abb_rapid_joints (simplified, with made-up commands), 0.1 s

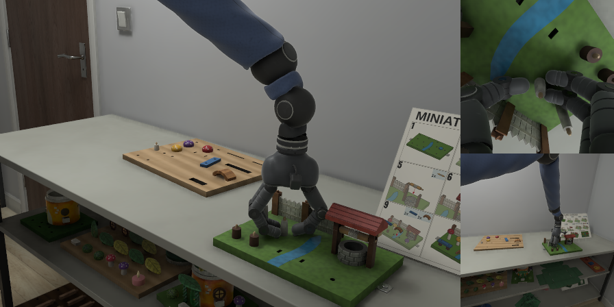R joints 7 116 -64 80 -37 34 -35, 271 -1071 22, 1 1 -100, -43 90 1, 22, tips 0 -23 159, 15 22 160, -15 22 160. Torso joints 609. Base. Camera -589 -1388 475, 85 44 -30, 47 -88 2
MoveAbsJ [7.0,115.9,-63.5,79.9,-37.2,34.3,-35.2], v10, fine, tool0;
g_MoveTo 22.1;
Set_thumb [0.0,-22.9,158.8];
Set_index [15.2,21.5,159.7];
Set_middle [-15.2,21.8,160.1];
Set_torso [609.0];
Set_base [0.0,0.0,0.0];

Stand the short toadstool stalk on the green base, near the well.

MoveAbsJ [7.1,116.6,-63.5,80.3,-37.3,34.6,-35.1], v30, fine, tool0;
Set_thumb [0.0,-23.9,158.8];
Set_index [15.2,21.5,159.6];
Set_middle [-15.2,22.0,160.2];
